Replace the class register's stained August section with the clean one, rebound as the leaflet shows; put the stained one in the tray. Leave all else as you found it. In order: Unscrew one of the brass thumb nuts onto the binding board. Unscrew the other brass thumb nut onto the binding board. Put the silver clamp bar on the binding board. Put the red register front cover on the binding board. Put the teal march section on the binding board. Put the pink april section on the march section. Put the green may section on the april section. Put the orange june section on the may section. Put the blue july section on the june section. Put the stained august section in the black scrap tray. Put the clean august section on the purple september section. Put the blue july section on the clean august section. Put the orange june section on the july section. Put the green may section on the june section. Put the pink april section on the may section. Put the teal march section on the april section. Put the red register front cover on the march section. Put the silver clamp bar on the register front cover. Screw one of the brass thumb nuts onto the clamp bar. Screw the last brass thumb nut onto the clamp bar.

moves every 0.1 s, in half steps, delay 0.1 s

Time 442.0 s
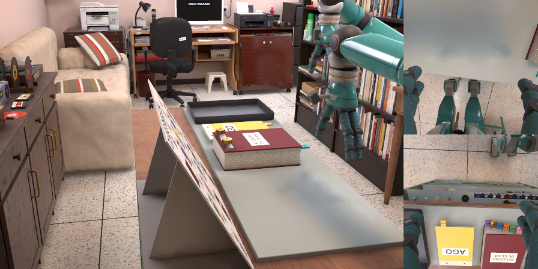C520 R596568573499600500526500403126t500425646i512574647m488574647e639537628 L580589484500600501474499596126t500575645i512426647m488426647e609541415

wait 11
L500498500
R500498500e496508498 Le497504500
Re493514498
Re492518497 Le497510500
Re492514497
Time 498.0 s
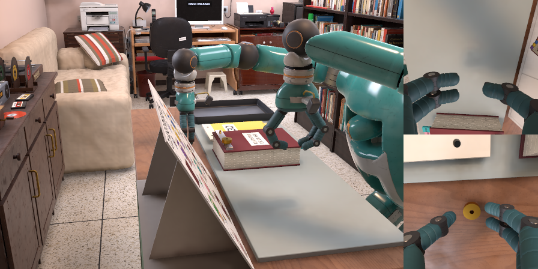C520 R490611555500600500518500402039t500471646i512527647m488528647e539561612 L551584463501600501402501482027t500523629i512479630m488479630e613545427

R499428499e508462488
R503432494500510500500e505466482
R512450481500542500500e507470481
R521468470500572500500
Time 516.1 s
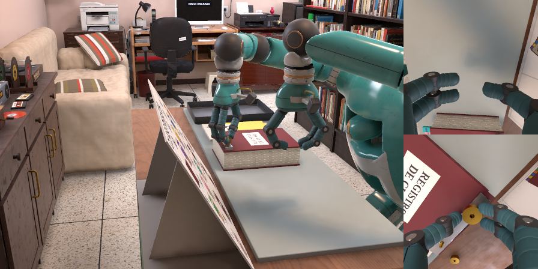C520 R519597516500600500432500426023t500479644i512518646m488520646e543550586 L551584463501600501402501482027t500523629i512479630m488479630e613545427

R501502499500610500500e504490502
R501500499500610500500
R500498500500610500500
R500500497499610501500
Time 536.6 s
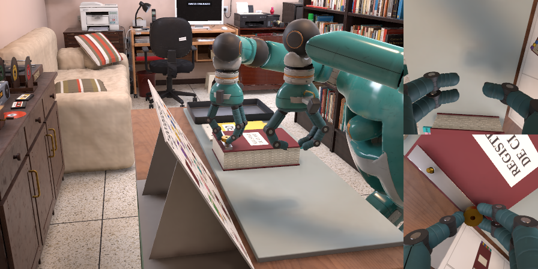C520 R518597516500600500592500461015t500484644i512516646m488516646e542554585 L551584463501600501402501482027t500523629i512479630m488479630e613545427

R499502499500390500500e499500496
R500500497500390500500
R500500497500390500500
R500502497500390500500
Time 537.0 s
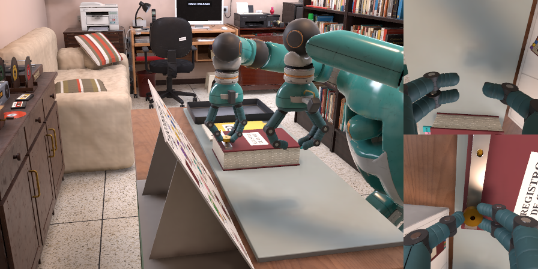C520 R518597515500600500591500542015t500484644i512516645m488516646e542555585 L551584463501600501402501482027t500523629i512479630m488479630e613545427

R501502499500390500500e499500496
R501500499500416500500
R500500500501460501500
Rt500521490i500484494
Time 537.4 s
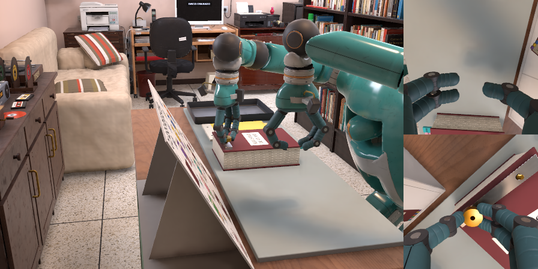C520 R518597515500600500547500588015t500484644i512516645m488516646e542555584 L551585463501600501402501482027t500523629i512479630m488479630e613545427

R500500500500498500500
hold
hold
R500492500
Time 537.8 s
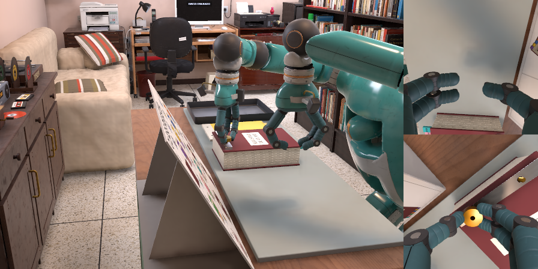C520 R518597515500600500542500591015t500484645i512516645m488516646e542555584 L551584463501600501402501482027t500523629i512479630m488479630e613545427

R500484500
R500480500
R500484500
R500490500
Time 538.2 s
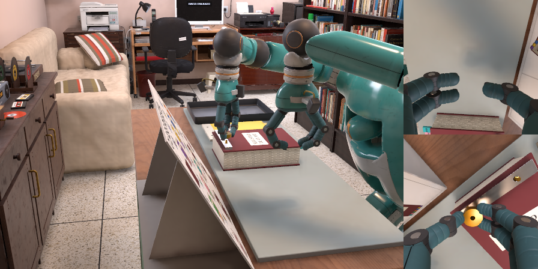C520 R518594515500600500542500591015t500484644i512516645m488516646e543554584 L551584463501600501402501482027t500523629i512479630m488479630e613545427

hold
hold
hold
R494500511500516500500
R485500525500534500500
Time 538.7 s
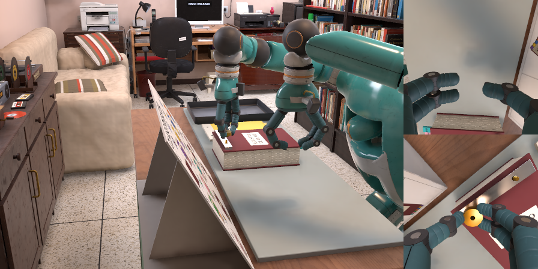C520 R518593515500600500542500591015t500484645i512516645m488516646e543554583 L551584463501600501402501482027t500523629i512479630m488479630e613545427

R475500541500554500500
R469498555500572500500e489496545
R464498565500584500500e490496555
R460498569500590500500e492496553
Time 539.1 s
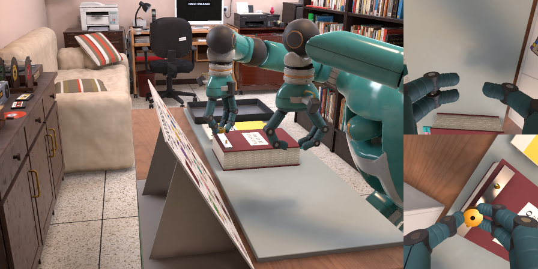C520 R514593523500600500574500568015t500484644i512516645m488516646e541554590 L551584463501600501402501482027t500523629i512479630m488479630e613545427

R461500570500594500500e494498556
R461496570500596500500e496496552
R459500572501596501500e497498548
R458504570501594501500e500502548
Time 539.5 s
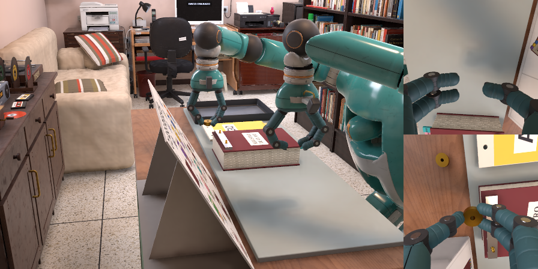C520 R505593539500600500600500504015t500484644i512516645m488516646e540553603 L551584463501600501402501482027t500523629i512479630m488479630e613545427

R458512570500594500500e499504544
R459518572500594500500t500520491e499510544
R461534570500594500500e500514545
R463550566501590501500
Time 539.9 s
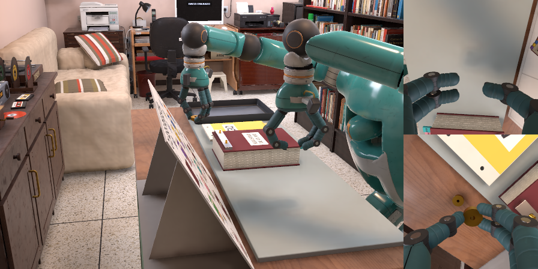C520 R497594552500600500583500444015t500484645i512516645m488516646e540554613 L551584463501600501402501482027t500523629i512479630m488479630e613545427

R466562561501582501500
R472568552500570500500
R481564533500544500500
R492554515501520501500
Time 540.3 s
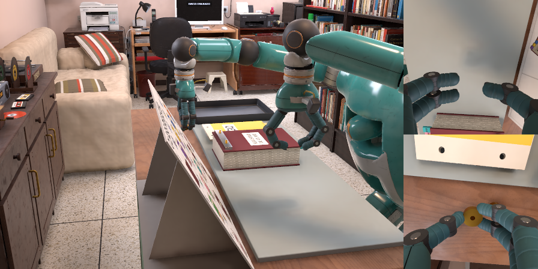C520 R489608568500600500526500404015t500484645i512516645m488516646e540560621 L551584463501600501402501482027t500523629i512479630m488479630e613545427

R498540504
R499524501
R500512500499500501500
hold
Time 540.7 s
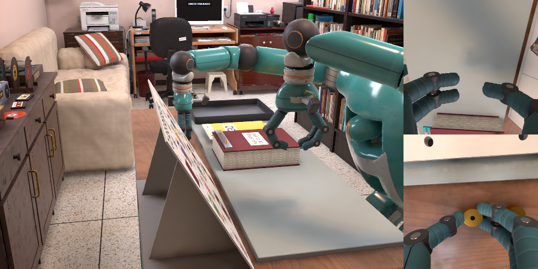C520 R487617570500600501517501402015t500484645i512516645m488516646e540564623 L551584463501600501402501482027t500523629i512479630m488479630e613545427

hold
R500502500t500515494i500489496m500487495
R500500500t500505498i500496499m500496499
Rt500499500i500501500m500501500
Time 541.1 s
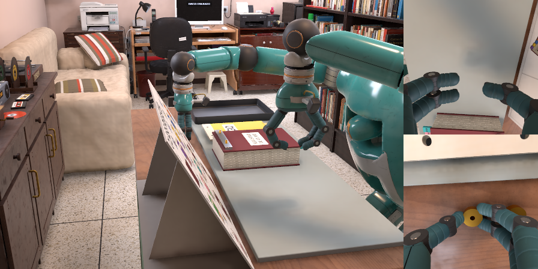C520 R487617570499600500517500401015t500484645i512516645m488516646e540564623 L551584463501600501402501482027t500523629i512479630m488479630e613545427

Rt500498500i500502500m500502500
Rt500498500i500503500m500503500
Rt500497500i500504500m500504500
Rt500493500i500508500m500508500
